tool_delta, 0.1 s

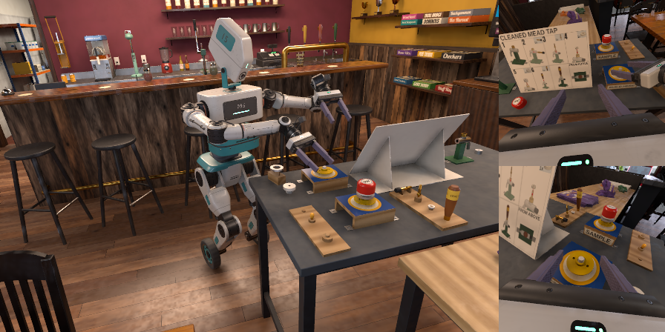R 277 529 1158, 56 51 -66, -76 0 -65, 92. L 406 407 1395, 26 58 -78, -95 0 -31, 80. Base. Camera 618, -2 41 91, 100 6 0

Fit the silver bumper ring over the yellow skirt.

R511512468498499500496 L500500500 B500500500
